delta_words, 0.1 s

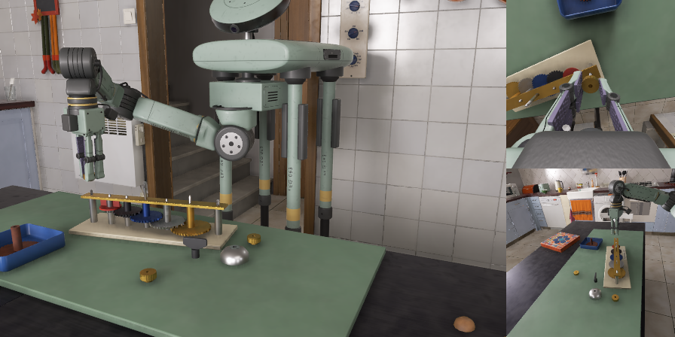R -385 244 987, 0 100 0, -80 0 60, 28. Base. Camera 395, 0 24 97, 100 0 0

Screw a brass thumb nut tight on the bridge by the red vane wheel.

R down 21 tipaway 0 close 26 B500500500
